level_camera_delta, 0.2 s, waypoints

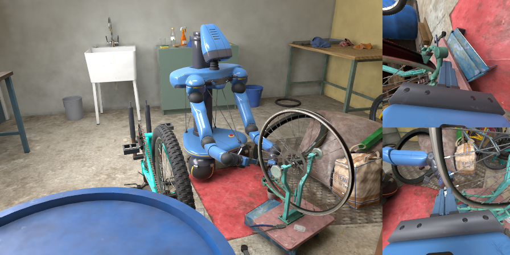R 369 884 1591, 81 35 46, 54 -16 -83, 5. L 477 1030 1603, -35 54 -76, 23 84 49, 0. Base. Camera 1270, -1 38 93, 100 2 0

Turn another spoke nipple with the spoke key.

R500500499499500500495 L500499500500500500500 B500500500
